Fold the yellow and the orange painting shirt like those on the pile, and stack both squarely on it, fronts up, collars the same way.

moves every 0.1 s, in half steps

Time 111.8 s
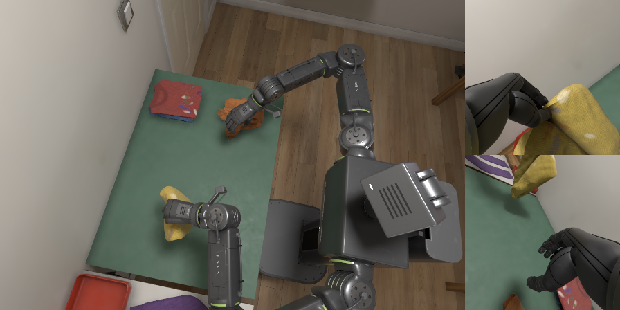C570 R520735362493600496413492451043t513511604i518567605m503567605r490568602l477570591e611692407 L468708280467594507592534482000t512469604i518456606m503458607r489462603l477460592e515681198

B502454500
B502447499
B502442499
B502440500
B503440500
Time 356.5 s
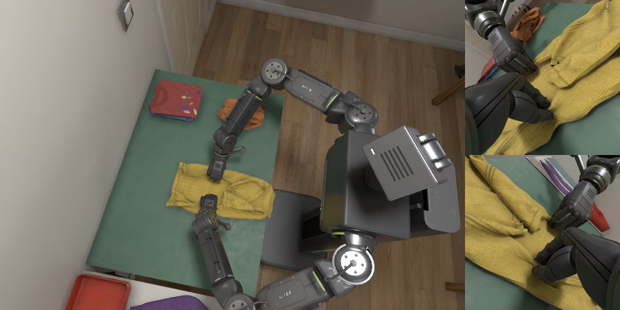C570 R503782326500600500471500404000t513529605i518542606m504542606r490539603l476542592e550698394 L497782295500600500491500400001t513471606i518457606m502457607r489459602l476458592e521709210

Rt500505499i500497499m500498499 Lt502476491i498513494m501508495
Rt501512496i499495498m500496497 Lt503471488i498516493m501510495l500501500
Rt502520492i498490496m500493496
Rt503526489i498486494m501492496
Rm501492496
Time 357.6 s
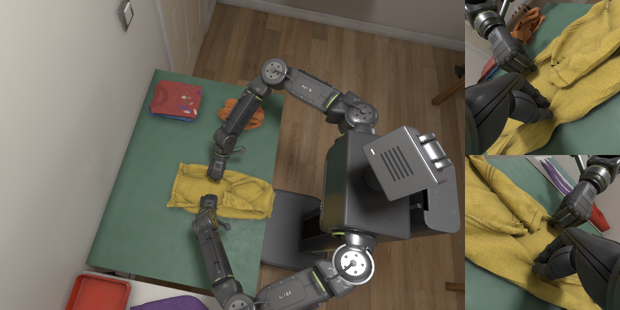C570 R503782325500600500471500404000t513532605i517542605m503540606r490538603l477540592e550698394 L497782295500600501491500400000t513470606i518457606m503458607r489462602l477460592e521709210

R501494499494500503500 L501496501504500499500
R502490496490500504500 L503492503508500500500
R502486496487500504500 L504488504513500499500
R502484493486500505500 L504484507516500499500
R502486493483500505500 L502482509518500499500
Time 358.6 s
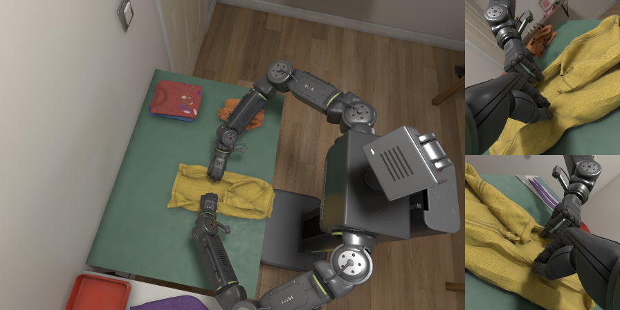C570 R502778322494598480471479406000t514532605i517542605m503540606r490538603l477540592e557706398 L498778298502598521491521403000t513469606i518457606m503458607r489462602l477460592e525714206

R500502489486500505500 L505504512516500499500e507518502
R499504487486500505500 L505504514516500499500e508522503
R499506487486500505500 L504506513516500499500
R499506487487502504500 L504506513514500498500t503472488
R500504489489502502500 L505504512511500498500
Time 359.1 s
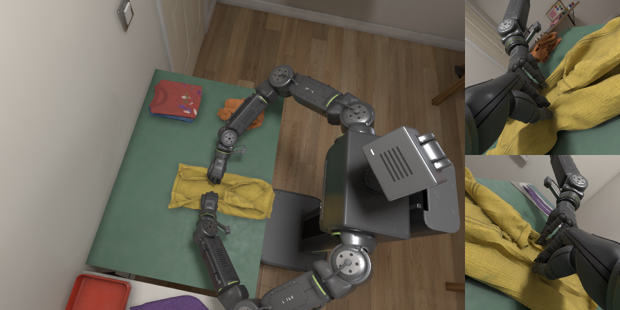C570 R502779319491595471472469409000t514532605i517542605m504540606r490538603l477540592e561714398 L498779301503595531491531405000t513469606i518457606m503458607r489462602l477460592e527719206

R500502492491500502500 L505502509508500500500
R500502494494500503500 L505502506506500500500
hold
L501500501
R501500499499500501500
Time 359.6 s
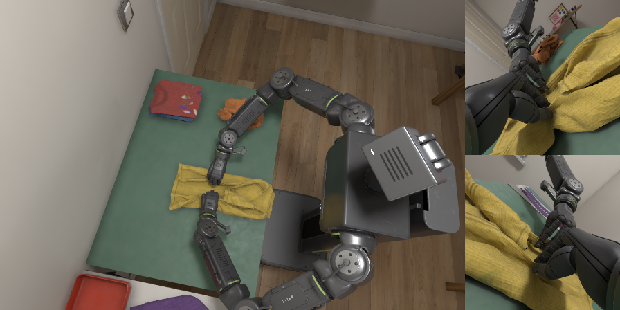C570 R501780318490594468472466410000t514532605i517542605m504540606r490538603l477540592e562717398 L498780303503594534491534406000t513469606i518457606m503458607r489462602l477460592e529721207

hold
hold
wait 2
Rt501516493i500493497m500499498r499505500l499505501 Lt502481492i499509496m500503497r500495500l499496500
Rt500501498i501506500m500510499r499513501l498511501 Lt500498497i500495500m500491500r500489501l498488501
R503498500t499490500i501514501m500517500r499521501l499521501 Lt500510499i500487501m500485499r499484500l500481500
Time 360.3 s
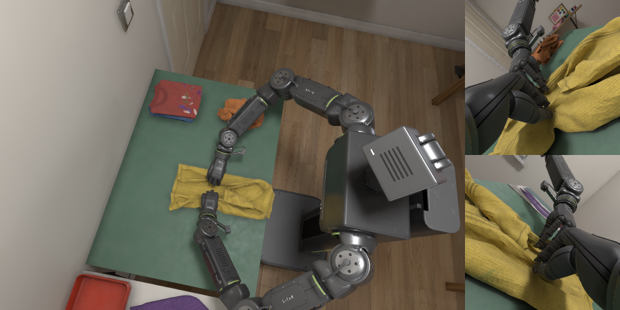C570 R501780318490594467472465410000t514533604i517544606m503542605r489543603l476544592e562717397 L498780303503594534491534406001t513468605i518455606m503455606r489457602l476456592e529721207

Rt499486500i500516500m500515500r500515500l501515500 Lt500513499i500485499m501486499r500483501l500484500
Ri500513499m500512500r501507499 Lt500513500m501490499r501490499l501491499
Rt500494500i500505499m500507500r501503499l502503499 Lt500506500i500495499r501494499l501495499
Rt500499500m500507501 L504498502500500500500t500501500m500494500
Rm500507501 Lm500494500r500499500
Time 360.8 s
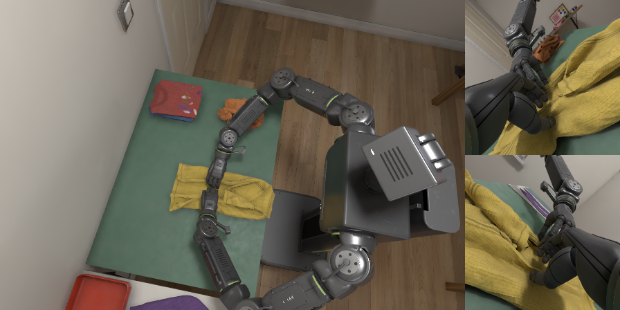C570 R502780319489594467472465411025t513520604i518559605m503555604r490558602l477560592e563717398 L498780302503594535492535407025t513481604i518441605m504444605r490441602l477440591e529722206

Rm500507501e500510494 Lm500494500
R500498494m500507501e510528491 Lm500494501
Rm500508501e520544487 Lm500493501
Re526552484
Rm500508501e528556480
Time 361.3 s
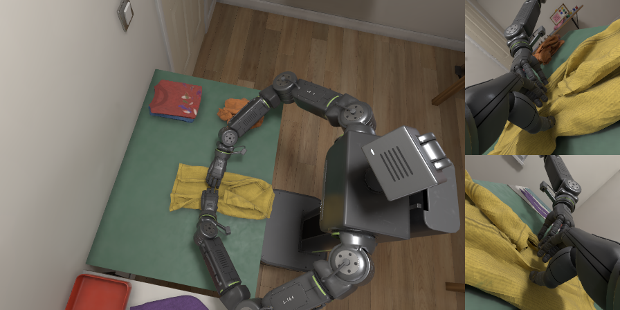C570 R501780319489594466472465411025t513520604i518559605m503557605r490559602l477560592e566723397 L498780302503594535492535407025t513480604i518441605m503443605r490441602l477439591e529722206

Re525552477 Lm500493501
Rm500508501
Re508522485
hold
hold
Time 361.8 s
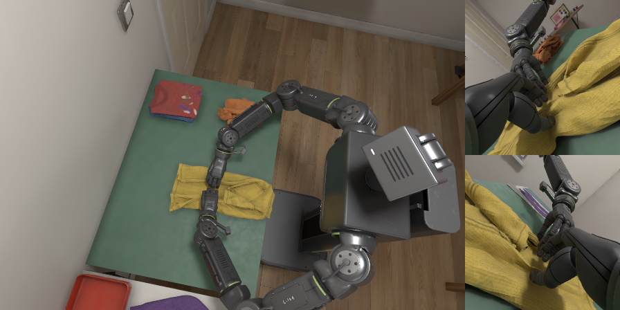C570 R501780319489594466472465411026t513520604i518559605m503558606r490559602l477560592e571730394 L498780302503594535492535407026t513480604i518441605m503442605r490441602l477439591e529722206

Rm500507500
Lm501494500
hold
R502494496 L503494506
R502488496504500499500 L503488506m501493501
R500478497 L501478504496500501500
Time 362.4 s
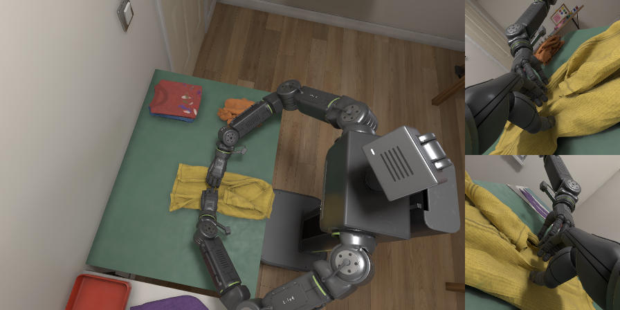C570 R502779319489594467472465411026t513520604i518559605m503559605r490559602l477560592e571730394 L498779302503594535493535407026t513480604i518441605m504441605r490441602l477439591e529721206

R499468499506500497500m499507500 L501466501493500501500
R499460501509500498500 L500458500493498501500
R497456503509502498500 L497454497490498501500
R497456506509504498500 L496456496490498501500
R497462508509504498500m500502500 L495462494490498501500m500497500
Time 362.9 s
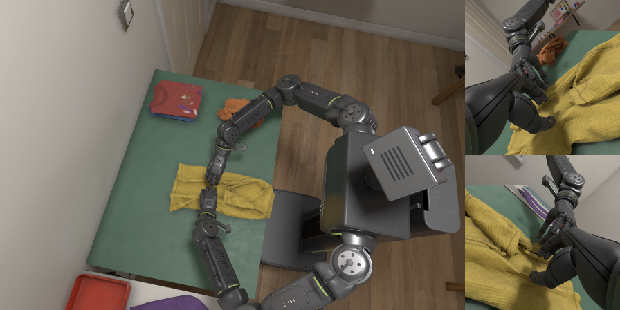C570 R501771320490595471470469410029t513520604i518559605m503564605r490559602l477560592e569726397 L497771301502595530494530405029t513480604i518441605m504436606r490441602l477439591e527715204

R494468511509506498500 L492474494491498502500m500499500
R492476515509508498500m500497500 L488484492491496502500m500503500
R489482518507512496500m500495500 L481494491490496501500m500505499e487480507
R485488522507516496500m500495500 L475498490490494501500e485482511
R479490527507520496500 L465500491490494501500e485486516
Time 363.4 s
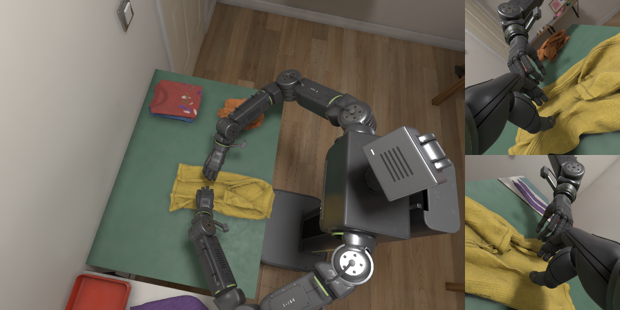C570 R498767324491597477462476411026t513520604i518559605m503560605r490559602l477560592e568721399 L493769299501597524497524403027t513480604i518441605m504440605r490441602l477439591e524710204

R475490531507526496500 L459502491489494500500e485490519
R470488536507530496500 L452502489489494500500e485490522
R467490538507534496500 L450504489489492500500
R466490542507536496500 L444502489487492501500
R463490542509538495500 L442504490487492501500
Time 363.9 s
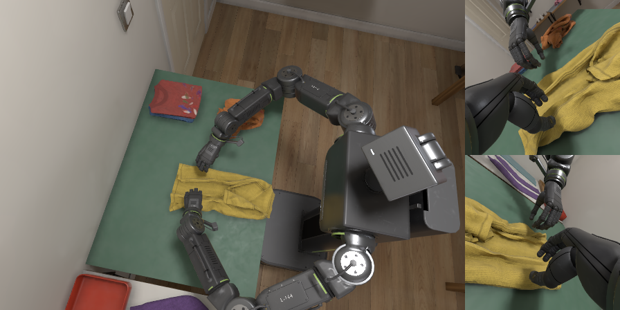C570 R491765332490598485442482421026t513520604i518559605m503559605r490559602l477560592e568718401 L482769297500599516502516401027t513480604i518441605m504441605r490441602l477439591e521708208

R463492542509540495500 L440504490487492501500
R463492542509540495500 L438504492487492501500
R463492542507540496500 L440504490487492501500
R463492539506538495500 L442504490489492500500
R466494537504536496500 L447504492490492501500
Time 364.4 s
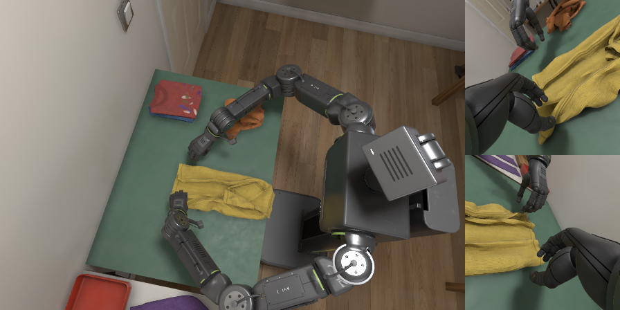C570 R483764342491599493421488440026t513520604i518559605m503559605r490559602l477560592e567716401 L469771295500600507508507401027t513480604i518441605m504441605r490441602l477439591e518707216

R469494534504534496500 L451504494490494501500
R472496531504530496500 L455504492490494501500
R476496527504526496500 L461502495492494500500
R481496520503520497500 L469500496
R487496515501514499500 L479500498
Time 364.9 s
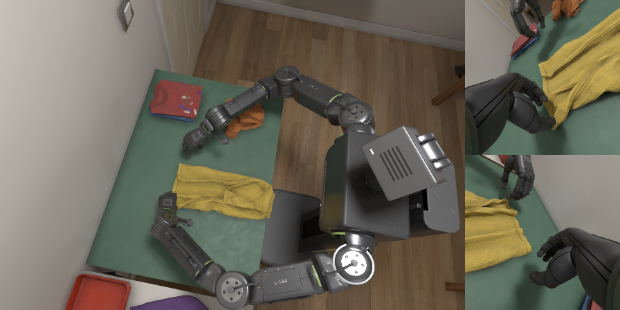C570 R477763348493600497410492457026t513520604i518559605m503559605r490559602l477560592e564716400 L460772293500600501511501401027t513480604i518441605m504441605r490441602l477439591e516707224

R493496510501510499500 L487500495499498501500
hold
hold
hold
L503502500
L503508500
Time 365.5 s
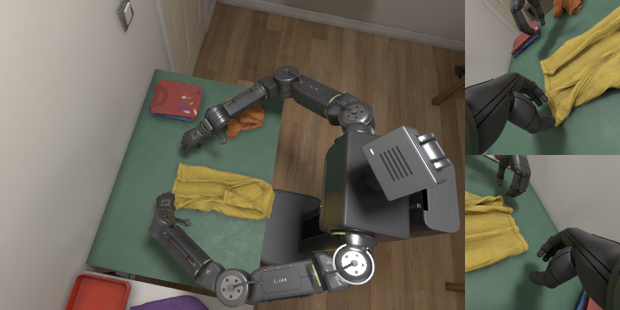C570 R476763349494600497409493460026t513520604i518559605m503559605r490559602l477560592e564716399 L458772293500600501512501401027t513480604i518441605m504441605r490441602l477439591e515708226

L503516500
L504524499e499508514
L504530499
L504532499
L504532499
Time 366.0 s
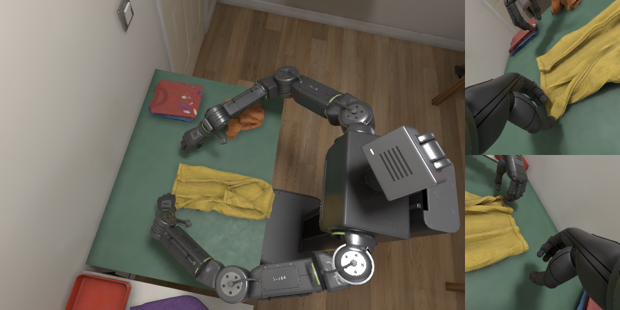C570 R476763349494600497409493460026t513520604i518559605m503559605r490559602l477560592e564716399 L458777293500600501512501401027t513480604i518441605m504441605r490441602l477439591e516710228

L506530500
L504524499
L504518499
hold
hold
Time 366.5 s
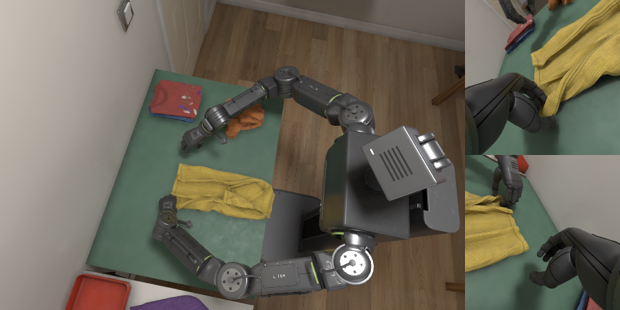C570 R476763349494600497409493460026t513520604i518559605m503559605r490559602l477560592e564716399 L459783293500600501512501401027t513480604i518441605m504441605r490441602l477439591e516713230

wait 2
Lt500496500i500505500m500504500r500505500l500505500
hold
Li500505500m499504500r500505500l500505500
Lt500496500i500505500m499504500r500505500l500505500
Li500505500m500504500r500505500
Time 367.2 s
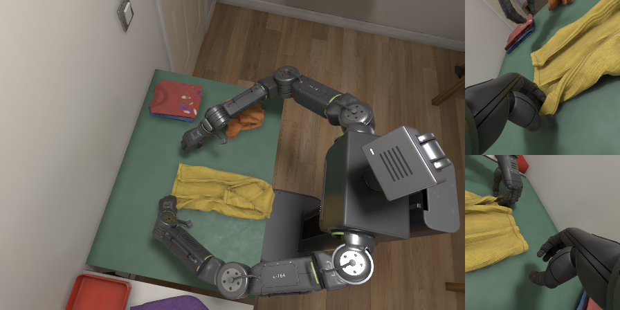C570 R476763349494600497409493460026t513520604i518559605m503559605r490559602l477560592e564716399 L459783293500600501512501401017t513476604i518447605m503445605r490447602l477445591e516713230

Lt500497500i500506500m500504500r500505500l500504500
Lt500496500i500506500m500504500r500505500l500504500
Li500506499m500504500r500505500l500504500
Lt500496500i500506499m500504500r500505500l500504500
Lt500496500i500506499m500504500r500505500l500504500
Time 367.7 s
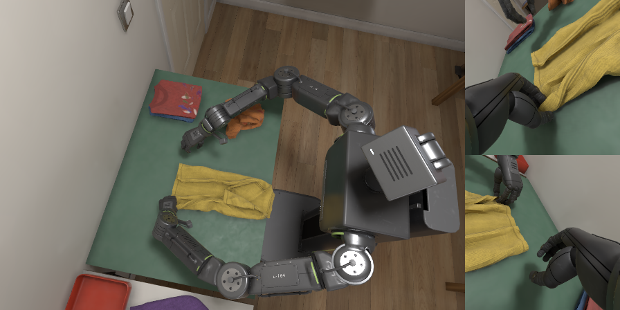C570 R476763349494600497409493460026t513520604i518559605m503559605r490559602l477560592e564716399 L459783293500600501512501401005t513471604i518455605m503452605r490455602l477451591e516713230

Lt500496500i500504500m500504500r500505500l500504500
Lt500495500i500504499m500504500r500505500l500505500
Lt500494500i500505499m500505500r500504500l500505500
Lt500493499m500505500l500505500
Lt500497499m500506500
